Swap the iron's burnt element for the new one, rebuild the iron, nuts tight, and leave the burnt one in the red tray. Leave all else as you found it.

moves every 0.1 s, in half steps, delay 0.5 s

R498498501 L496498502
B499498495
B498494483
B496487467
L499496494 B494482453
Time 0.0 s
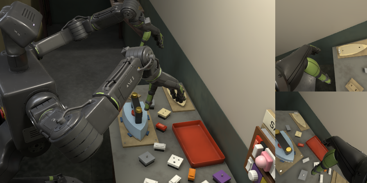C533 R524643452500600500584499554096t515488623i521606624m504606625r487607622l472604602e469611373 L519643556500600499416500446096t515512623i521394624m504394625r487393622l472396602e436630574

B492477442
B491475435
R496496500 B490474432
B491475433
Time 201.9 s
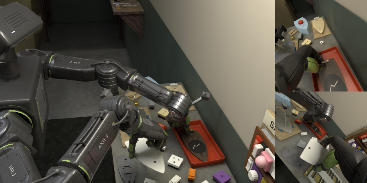C533 R510658412500600500587500549077t515499625i524592626m506591625r490543556l478542551e456622332 L552689472538593497527486405000t515464625i516444625m507455563r490457556l478458551e476638490

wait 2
L498496501t503488496i501509497
Lt500499500i500501500
Rt499521500 L496494502t500502500i500498500
L496492502t500504500i500496500
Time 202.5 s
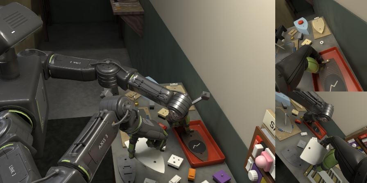C533 R510658412500600500587500549077t515499625i524592626m506591625r490543556l478542551e456622332 L552689472538593497527486405000t515464625i516444625m507455563r490457556l478458551e476638490

L497482503t500507499i499493499m500500502r500501502l500501501
L496470502i499493500m500501505l500502503
L496448502t500504500i499496500m500501504r500502506l501502506
Rt502522500 L498426501t500501500m500501507r500501504l500500504
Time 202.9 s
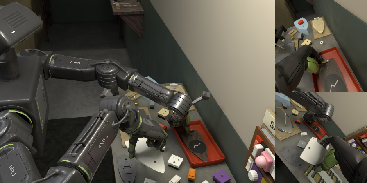C533 R510658412500600500587500549077t515499625i524592626m506591625r490543556l478542551e456622332 L552689472538593497527486405002t515466625i516442626m507455563r490457556l478458551e476638490

L496410506m500500504l500500503
L495404513501500502500t500499500m500499504r500500502l500500502
L495414533501502502500m500500502
L492434552502504504500m499500502r500500502
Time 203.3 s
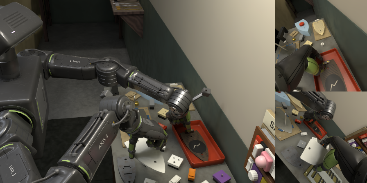C533 R510658412500600500587500549077t514499624i524592626m506591625r490543556l478542551e456622332 L552684472538593497527486405011t515472624i515435625m507456566r490458558l478460553e476636490

L490462581502504505500m499500502r500500502l501500501
L486482598502504505500m500500502r500500502
L487494604502504505500m500500502r500500502e497488602
L487496604504506505500l500501501e491488594
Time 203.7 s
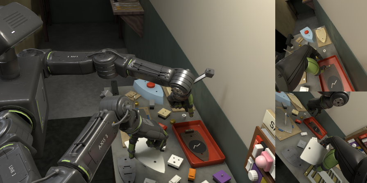C533 R510658412500600500587500549077t515499624i524592626m506591625r490543556l478542551e456622332 L551663475537593497526486405011t515472624i515435625m507456571r490459563l478460558e475625491

L486498602504506505500e486492587
L486498602503504507500
L487498604503504507500
L486498607503506507500
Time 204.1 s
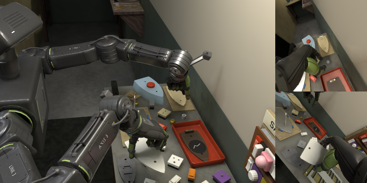C533 R511658412500600500587500549077t515499624i524592626m506591625r490543556l478542551e456622332 L550658495533594498524489403010t515471624i515435625m506457574r490459565l479460559e476620512

L485498605502506505500
L487500604504504505500e473496558
L488506601504504505500
L488514593502504505500
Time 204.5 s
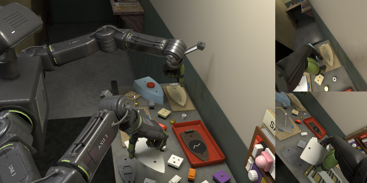C533 R510658412500600500587500549077t515499624i524592626m506591625r490543556l478542551e456622332 L547658517529596499520493402010t515471624i515435625m506457574r490459566l478461560e472619530

L490536577502504505500
L491558554
L495572528
L496572511e502532510
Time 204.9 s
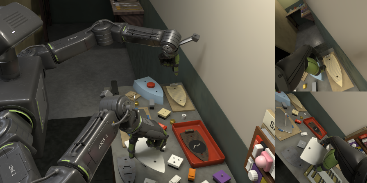C533 R510658412500600500587500549077t515499624i524592626m506591625r490543556l478542551e456622332 L545659540525597501517496401010t515471624i515435625m506457574r490459566l478461560e466619544

L496556502501500502500e503520501
L497532499
L497514499
hold
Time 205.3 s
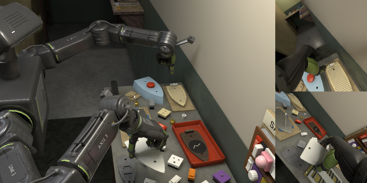C533 R510658412500600500587500549077t515499624i524592626m506591625r490543556l478542551e456622332 L543668552522598501515498401010t515471624i515435625m506457574r490459566l478461560e463623550

L498498501
hold
hold
Rt502521500
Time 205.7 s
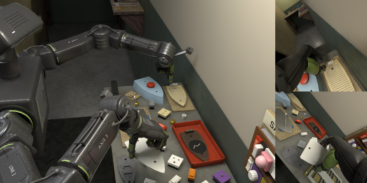C533 R510658412500600500587500549077t515499624i524592626m506591625r490543556l478542551e456622332 L543679553521598502515498401010t515471624i515435625m506457574r490459566l478461560e463629552

hold
L499498498
hold
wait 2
L501504502t500501500
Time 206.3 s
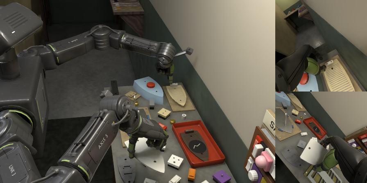C533 R510658412500600500587500549077t515499624i524592626m506591625r490543556l478542551e456622332 L543679553521598502515498401010t515471624i515435625m506457574r490459566l478461560e463629552

L503512501501500497500
L506520499
L509522500502500499500
L509518500
L506514499
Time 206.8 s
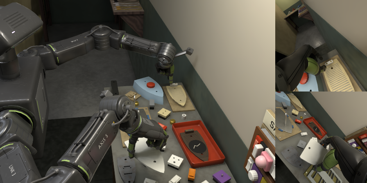C533 R510658412500600500587500549077t516499624i524592626m506591625r490543556l478542551e456622332 L543679553521598502515498401010t515471624i515435625m506457574r490459566l478461560e463629551

L502506499
hold
hold
hold
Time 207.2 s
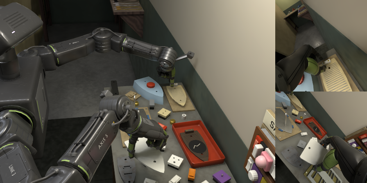C533 R510658412500600500587500549077t516499624i524592626m506591625r490543556l478542551e456622332 L546685553522597503515499401011t515472624i515435625m506457574r490459566l478461560e465632550

hold
hold
L496500502
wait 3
Rt500522500i499489500m500490500 Lt500495500i501505500
hold
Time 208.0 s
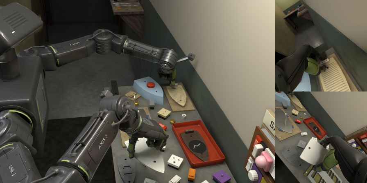C533 R510658412500600500587500549077t516499624i524592626m506591625r490543556l478542551e456622332 L546686552522597503515499401011t515472624i515435625m506457574r490459566l478461560e465633549

Lt500495500i501505500
L499500503t499495500i500505500
Lt499495500i499500500
Lt500495500
Lt500494500
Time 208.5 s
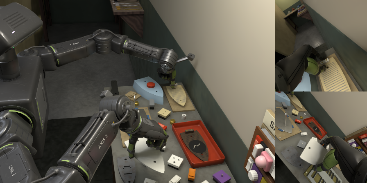C533 R510658412500600500587500549077t515499624i524592625m506591626r490543556l478542551e456622332 L546686552522597503515499401007t515469624i516438625m506457574r490459566l478461560e465633549

Lt500494500
Lt500494500
Lt500496498i501505499
Lt500493497i501510497m500500498r500500498l501500498
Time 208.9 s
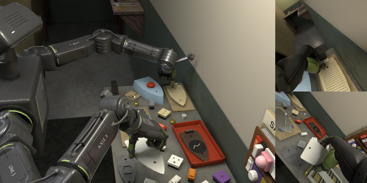C533 R510658412500600500587500549077t515499624i524592625m506591626r490543556l478542551e456622332 L546686553522597503515499401002t515465625i515439626m506456574r490459566l478461560e465633549

Lt500490496i502513496m500500497r500500497
Lm500500497l501499497
Li502511497m500500497r500500497
Lm500500497r500500497l501499497
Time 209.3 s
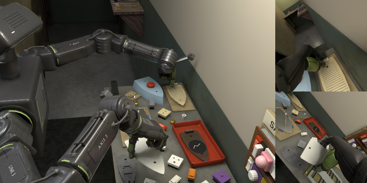C533 R510658412500600500587500549077t515499624i524592625m506591626r490543556l478542551e456622332 L546685553522597503515499401000t515461625i515438626m506456574r490459566l478461560e465633549

Lm500500497
Lt501490496m500500497r500500497l500500498
Lm500500497l500500498
hold
Lt500492497i501509497m500500497r500499497l500499498
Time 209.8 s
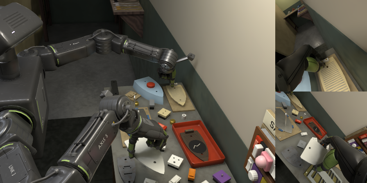C533 R510658412500600500587500549077t515499624i524592625m506591626r490543556l478542551e456622332 L546686553522597503515499401000t515461625i516440626m506456571r490459562l479460556e465633549

Lt500491497i501510497m500500497
Lt500490497l500499498
Lt501490497m500499498r500499499l500499499
L498494501t502485495i503515495r500498499
L498484501t502482493i503518493
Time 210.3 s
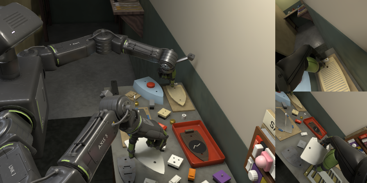C533 R510658412500600500587500549077t515499624i524592625m506591626r490543556l478542551e456622332 L546686553522597503515499401000t516461624i516440626m506456566r490459558l479460553e465633549

L498466501t501484494i502515494
L498448501t501489497i501509497
L498444501t501491497i501507498
L497456499t502488496i501508497
L498472501t503485495i502510497
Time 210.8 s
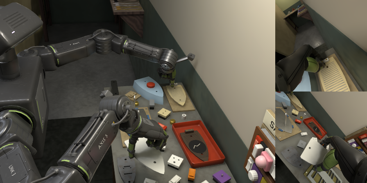C533 R510658412500600500587500549077t515499624i524592625m506591626r490543556l478542551e456622332 L546685553522598503515499401000t516461624i516441626m506455563r490457556l478458551e465632549

L498488501t503483494i502512496
Lt503481493i502514495
Lt503480492i502516494
Lt504479492i503516494
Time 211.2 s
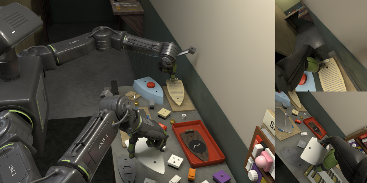C533 R510658412500600500587500549077t515499624i524592625m506591626r490543556l478542551e456622332 L546677553522597503515499401000t514463625i516441625m506455563r490457556l478458551e465629549

L498490501
L498478501
L496458500e498478496
L495436498e497464493
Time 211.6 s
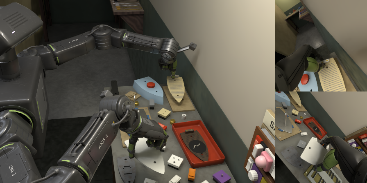C533 R510658412500600500587500549077t515499624i524592625m506591626r490543556l478542551e456622332 L546674552522597503515499401000t514462625i516441625m506455563r490457556l478458551e465627549

L486426489497500499500
L474432474497498497500
L457450458495498498500
L441472441493498499500e478472519
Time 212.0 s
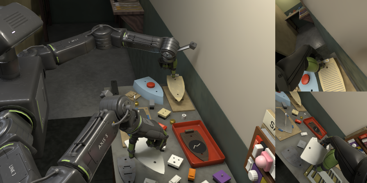C533 R510658412500600500587500549077t515499624i524592625m506591626r490543556l478542551e456622332 L546671552522597503515499401000t515462625i517441625m506455563r490457556l478458551e465625548

L430488430492496497500e472460517
L426496426489494496500e470450511
L425498424488496499500e472446501
L425498424490496498500t505480492e473442492
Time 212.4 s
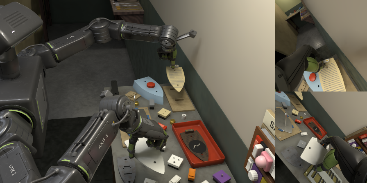C533 R510658412500600500587500549077t515499624i524592625m506591626r490543556l478542551e456622332 L542656548524597501516498401000t515462625i517441625m506455563r490457556l478458551e462618550

L425500424490496498500e473438483
L425500424488494499500e476444480
L426498426488494499500e479448477
L427498427490496498500e482454475
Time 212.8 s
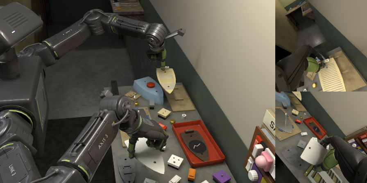C533 R510658412500600500587500549077t515499624i524592625m506591626r490543556l478542551e456622332 L528654532526596496518491402000t515462625i517441625m506455563r490457556l478458551e456608552

L434502435492496497500e487464475
L449504448492498497500e488466473
L467510464493498499500e484462468
L481518482e485462465
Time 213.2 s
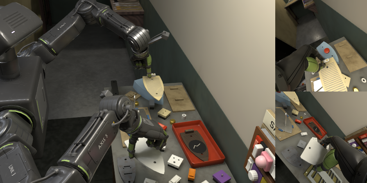C533 R510658412500600500587500549077t515499624i524592625m506591626r490543556l478542551e456622332 L514654518529595492521485403000t516462625i517441625m506455563r490457556l478458551e451598550

L491518495e488474473
L496508502
hold
hold
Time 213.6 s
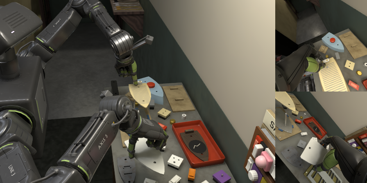C533 R510658412500600500587500549077t515499624i524592625m506591626r490543556l478542551e456622332 L500655502532594487522479405000t516462625i517441625m506455563r490457556l478458551e447587542

hold
L498504501502502499500
L496510502504504498500e501496493
L496512502502506499500e498492490
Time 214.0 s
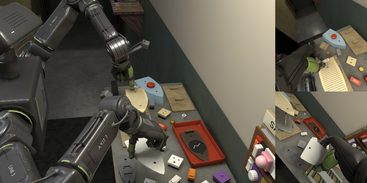C533 R510658412500600500587500549077t515499624i524592625m506591626r490543556l478542551e456622332 L498658501532594486523478405000t516462625i517441625m506455563r490457556l478458551e445583539

L496510502501504497500e495490489
L497508503e497492488
L497506503e498494490
L496504502e499496494
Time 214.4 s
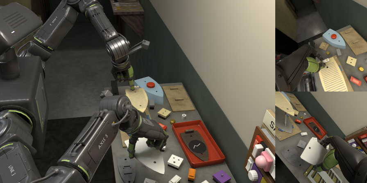C533 R510658412500600500587500549077t515499624i524592625m506591626r490543556l478542551e456622332 L498659501532594487522479405000t516462625i517441625m506455563r490457556l478458551e446583538

hold
hold
Lt505480492
hold
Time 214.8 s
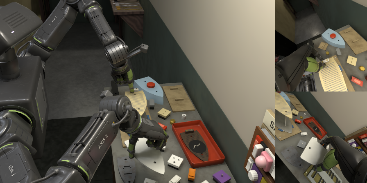C533 R510658412500600500587500549077t515499624i524592625m506591626r490543556l478542551e456622332 L498661501533594487520480404000t516462625i517441625m506455563r490457556l478458551e445582536

L498504501e494488481
L498510501501500497500e486474463
L496510502502500495500e484470454
L496510502502500495500e486474458
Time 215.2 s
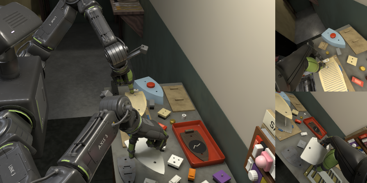C533 R510658412500600500587500549077t515499624i524592625m506591626r490543556l478542551e456622332 L498662501533594487520480404000t516462625i517441625m506455563r490457556l478458551e445581536

Le491486474
hold
hold
hold
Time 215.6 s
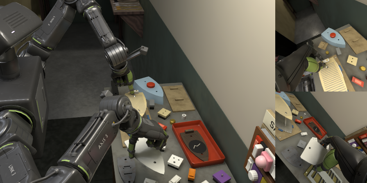C533 R510658412500600500587500549077t515499624i524592625m506591626r490543556l478542551e456622332 L498664501534593488519481404000t516462625i517441625m506455563r490457556l478458551e443577529

L496498500
hold
L496498502500502500500
L498498501
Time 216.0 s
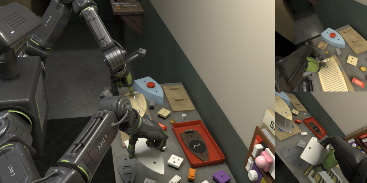C533 R510658412500600500587500549077t515499624i524592625m506591626r490543556l478542551e456622332 L498665501535593489519481404000t517461624i517441625m506455563r490457556l478458551e441575526

hold
hold
hold
hold
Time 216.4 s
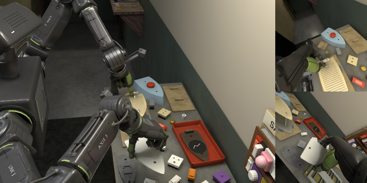C533 R510658412500600500587500549077t515499624i524592625m506591626r490543556l478542551e456622332 L498665501535593489519481404000t517461624i517441625m506455563r490457556l478458551e441575526

hold
L496498502499502498500
L497498499499504498500e502504510
L500496500e506508513
L503496503e507506510
L500498504e501502506
L495498504e496500502
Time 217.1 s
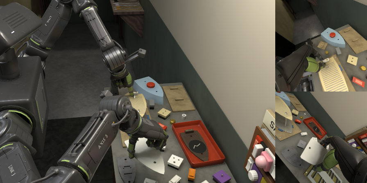C533 R510658412500600500587500549077t515499624i524592625m506591626r490543556l478542551e456622332 L498665501535593489518482403000t517461624i517441625m506455563r490457556l478458551e441575526

L491498504e494496496
L491498500e494492492
L494498496e497494488
L498498495e500498491
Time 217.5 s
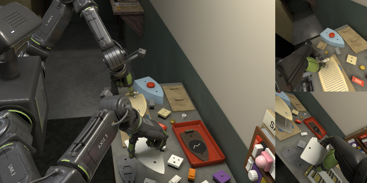C533 R510658412500600500587500549077t515499624i524592625m506591626r490543556l478542551e456622332 L498665501535593488516481403000t517461624i517441625m506455563r490457556l478458551e442576528

L503498497498500501500e504504498
L504498498e506506504
L503498501e503504507
L499496503
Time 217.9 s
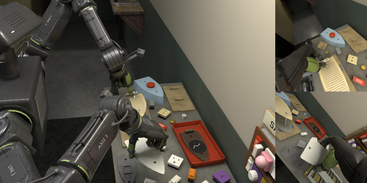C533 R510658412500600500587500549077t515499624i524592625m506591626r490543556l478542551e456622332 L497665500535593488516482403000t517461624i517441625m506455563r490457556l478458551e441575526

hold
L496498502
hold
hold
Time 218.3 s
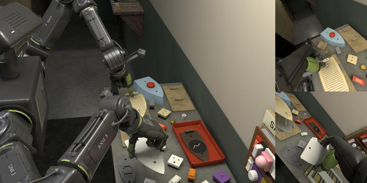C533 R510658412500600500587500549077t515499624i524592625m506591626r490543556l478542551e456622332 L498665500535593488516481403000t517461624i517440625m506455563r490457556l478458551e442575527

hold
L498498501500502500500
L498498501500506500500e504506514
L501498502e506512519
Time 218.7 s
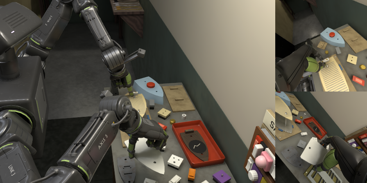C533 R510658412500600500587500549077t515499624i524592625m506591626r490543556l478542551e456622332 L498665500535593488516481403000t517461624i517440625m506455563r490457556l478458551e442575527

L503498503e507512516
L500498504
L494496507
L489498505e491492495
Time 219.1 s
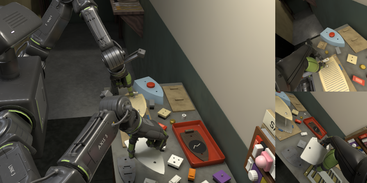C533 R510658412500600500587500549077t515499624i524592625m506591626r490543556l478542551e456622332 L498665500535593488515482403000t517461624i516440625m506455563r490457556l478458551e442575527

L488498499e489486485
L493498494e495490483
L497498493t502482492i502518493
L502498495
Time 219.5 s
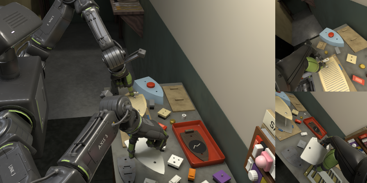C533 R510658412500600500587500549077t515499624i524592625m506591626r490543556l478542551e456622332 L498665501534593487514481403000t517461624i516440625m506455563r490457556l478458551e443577531

L505498496e509508505
L502498499
L497498503
Rt500522500i499488500m501490498
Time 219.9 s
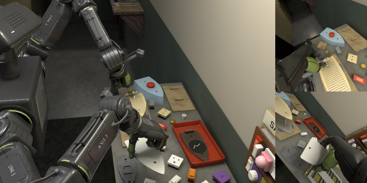C533 R511658412500600500587500549077t515499624i524592625m506591626r490543556l478542551e456622332 L497665500535593488514482403000t518460624i516440625m506455563r490457556l478458551e441575528

hold
hold
hold
hold
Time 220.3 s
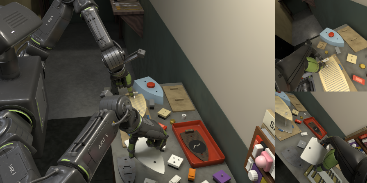C533 R510658412500600500587500549077t515499624i524592625m506591626r490543556l478542551e456622332 L498665500534593487514482403000t517461624i516440625m506455563r490457556l478458551e442576529

hold
L500498500499502498500
L501498502499504498500
L501496502500504500500
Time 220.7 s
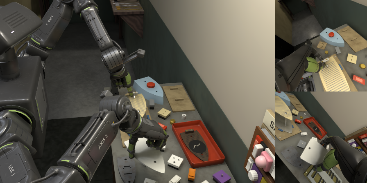C533 R510658412500600500587500549077t514499624i524592625m507591625r490543556l478542551e456622332 L498665500534593487514482403000t517461624i516440625m506455563r490457556l478458551e442576529

L500498500500504500500
hold
Lt502482493
Rt502522500i499489501m499490499
